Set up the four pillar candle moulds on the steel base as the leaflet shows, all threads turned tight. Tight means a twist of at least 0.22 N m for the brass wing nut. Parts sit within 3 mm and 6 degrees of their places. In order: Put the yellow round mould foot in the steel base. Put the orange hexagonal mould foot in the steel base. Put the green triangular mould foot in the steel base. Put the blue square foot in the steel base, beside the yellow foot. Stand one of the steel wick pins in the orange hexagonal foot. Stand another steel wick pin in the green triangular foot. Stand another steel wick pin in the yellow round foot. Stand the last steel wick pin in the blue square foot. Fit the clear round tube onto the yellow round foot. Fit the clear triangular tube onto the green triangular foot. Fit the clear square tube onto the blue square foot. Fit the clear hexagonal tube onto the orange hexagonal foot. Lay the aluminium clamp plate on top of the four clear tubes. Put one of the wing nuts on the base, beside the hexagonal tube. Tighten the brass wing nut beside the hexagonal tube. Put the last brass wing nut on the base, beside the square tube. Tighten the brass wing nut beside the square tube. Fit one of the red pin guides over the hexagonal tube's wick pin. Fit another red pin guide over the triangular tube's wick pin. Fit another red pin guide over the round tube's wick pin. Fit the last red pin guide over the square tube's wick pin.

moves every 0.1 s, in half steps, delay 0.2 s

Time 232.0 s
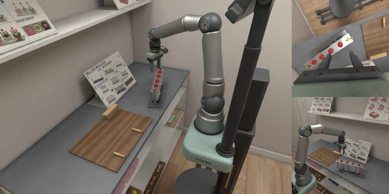C535 R510650539500600500435500424060e571563479

hold
hold
hold
hold
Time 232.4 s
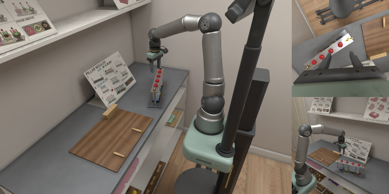C535 R510650539500600500435500424060e571563479

hold
hold
hold
hold
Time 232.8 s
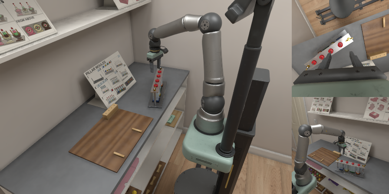C535 R510650539500600500435500424060e571563479

done
